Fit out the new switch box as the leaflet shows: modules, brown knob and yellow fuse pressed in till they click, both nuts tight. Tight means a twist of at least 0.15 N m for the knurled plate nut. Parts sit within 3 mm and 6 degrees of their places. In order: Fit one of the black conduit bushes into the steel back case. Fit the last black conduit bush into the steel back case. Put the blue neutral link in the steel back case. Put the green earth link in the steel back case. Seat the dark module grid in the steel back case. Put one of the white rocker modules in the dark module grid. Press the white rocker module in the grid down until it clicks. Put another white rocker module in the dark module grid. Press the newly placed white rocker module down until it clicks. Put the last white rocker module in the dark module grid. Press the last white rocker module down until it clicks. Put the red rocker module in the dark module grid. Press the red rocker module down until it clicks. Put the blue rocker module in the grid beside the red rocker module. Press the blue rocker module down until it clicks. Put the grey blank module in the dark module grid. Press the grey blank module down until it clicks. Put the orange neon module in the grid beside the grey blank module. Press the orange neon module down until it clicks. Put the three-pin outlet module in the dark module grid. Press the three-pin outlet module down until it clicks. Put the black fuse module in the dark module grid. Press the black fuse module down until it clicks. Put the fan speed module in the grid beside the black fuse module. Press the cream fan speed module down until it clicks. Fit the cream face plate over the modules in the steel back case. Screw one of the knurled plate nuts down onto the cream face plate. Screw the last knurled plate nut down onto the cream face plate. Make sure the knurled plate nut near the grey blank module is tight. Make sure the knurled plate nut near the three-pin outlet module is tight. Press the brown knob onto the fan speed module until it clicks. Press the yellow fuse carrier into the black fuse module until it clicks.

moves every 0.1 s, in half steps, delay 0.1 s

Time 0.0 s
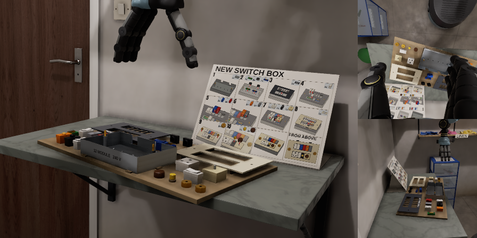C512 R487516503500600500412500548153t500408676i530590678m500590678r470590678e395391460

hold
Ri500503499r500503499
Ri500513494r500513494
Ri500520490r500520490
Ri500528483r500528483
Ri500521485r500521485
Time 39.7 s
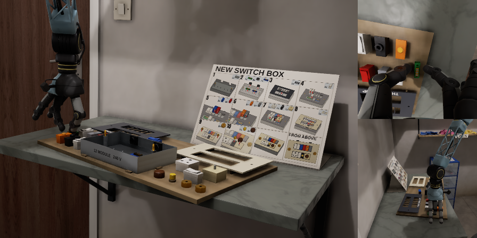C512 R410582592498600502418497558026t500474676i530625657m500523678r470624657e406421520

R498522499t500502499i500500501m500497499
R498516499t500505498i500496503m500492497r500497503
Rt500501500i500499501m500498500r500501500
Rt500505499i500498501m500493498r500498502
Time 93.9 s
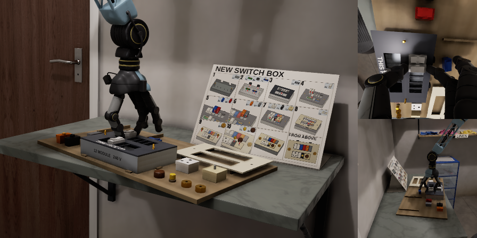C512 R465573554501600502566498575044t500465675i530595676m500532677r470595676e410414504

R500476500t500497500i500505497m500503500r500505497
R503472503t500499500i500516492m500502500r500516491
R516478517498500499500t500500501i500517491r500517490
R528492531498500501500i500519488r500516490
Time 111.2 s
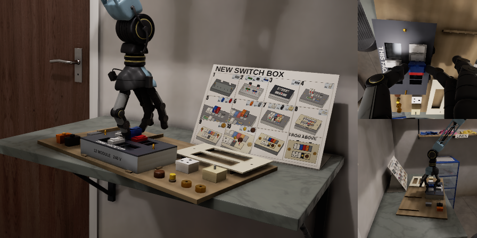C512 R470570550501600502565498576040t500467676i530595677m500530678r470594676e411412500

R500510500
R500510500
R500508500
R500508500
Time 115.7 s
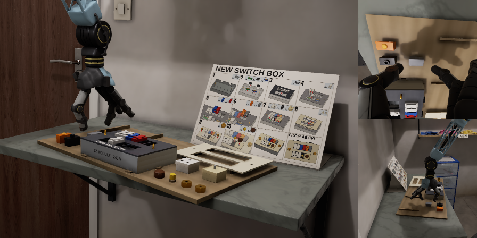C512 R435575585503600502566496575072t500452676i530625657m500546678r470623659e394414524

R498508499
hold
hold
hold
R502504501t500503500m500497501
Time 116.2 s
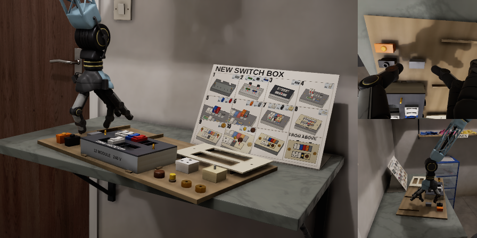C512 R434577585502600503566496575072t500452676i530625657m500546678r470623659e394415525

R502510501t500507500m500493501
R500520500498498499500t500510500m500490500
R498524499t500512500m500489500
R498520501t500512500m500489500
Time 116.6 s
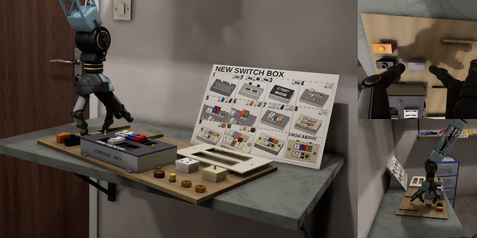C512 R434581585503600502566497575054t500460676i530625657m500537678r470623659e395418527

R500514500t500504500m500498500
Rt500504499i500498501m500494499r500501499
Rt500508498i500494505m500487497r500497502
Rt500513497i500493506m500480495r500493505
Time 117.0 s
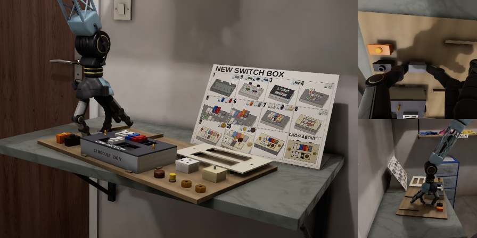C512 R435582585503600502566497575043t500466676i530623658m500532678r470622659e396419528

R500500500i500492506m500483495r500492507
Rt500513497i500492506m500483495r500494504
Ri500492506r500497502
Ri500492505r500496503
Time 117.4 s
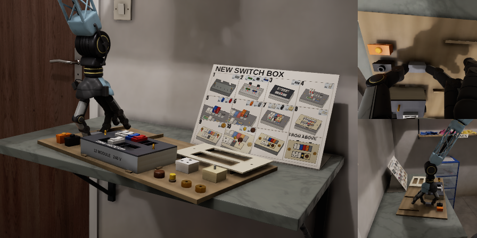C512 R435582585503600502566497575040t500467676i530614666m500530678r470611668e396419528

R500492500i500492505r500493504
R503480497i500492505r500495503
R512460487i500492505r500498501
R524446476i500492504r500496502
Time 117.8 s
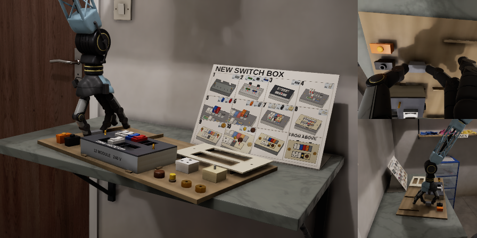C512 R435580585503600502566497575040t500467676i530604672m500530678r470605672e395418527

R543438459e511464441
R558436444i500496502
R572448431i500497501r500496502
R575464428
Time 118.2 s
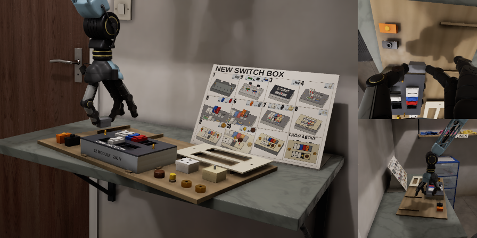C512 R445567575503600502566496575040t500467676i530597675m500530678r470601674e396410516

R581482424
R584494418r500497501
R585500416
R584504418
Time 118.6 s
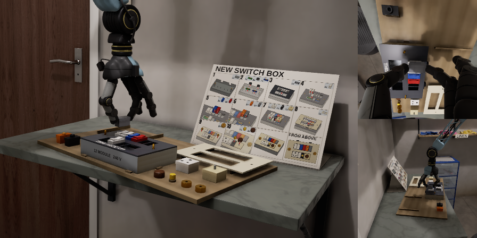C512 R462563559503600502566497575040t500467676i530595676m500530678r470597675e403408505

R579508421r500498501
R576510426500502500500
R561510443
R541512458
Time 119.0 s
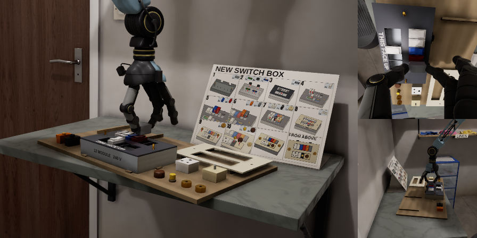C512 R478565543502600502566497575040t500467676i530595676m500530678r470595676e412411496

R523514478
R509512490
R502510499
R500506500
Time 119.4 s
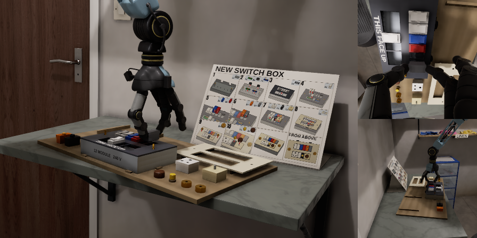C512 R483568539502600502566497575040t500467676i530595676m500530678r470595676e416413493

hold
hold
R498500499
hold
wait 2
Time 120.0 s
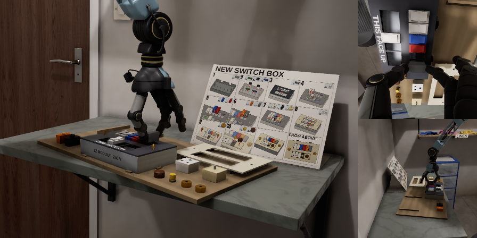C512 R483568539502600502566497575040t500467676i530595676m500530678r470595676e416414494

R500502500
R498504499501498502500
R498506499
R499508498
R498510499
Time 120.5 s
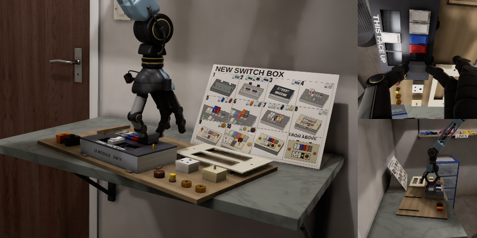C512 R483569539501600503566497575040t500467676i530595676m500530678r470595676e417414493

R499510502
R500508500
R500510500
R500508500
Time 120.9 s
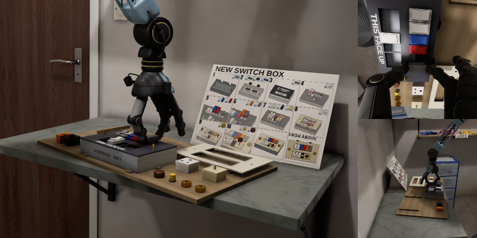C512 R483572539501600503566497575040t500467676i530595676m500530678r470595676e418415493

R500508500
R500506500
hold
hold
R500500500
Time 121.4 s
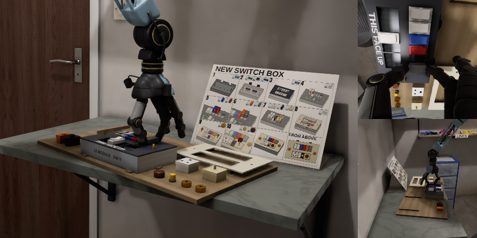C512 R483573539501600502566497575039t500467676i530595676m500530678r470595676e419416494

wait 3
R500502500t500507498m500489497
R498502499500498500500t500501500m500498500
Rt500499500m500501500
hold
Rt500498500m500500499
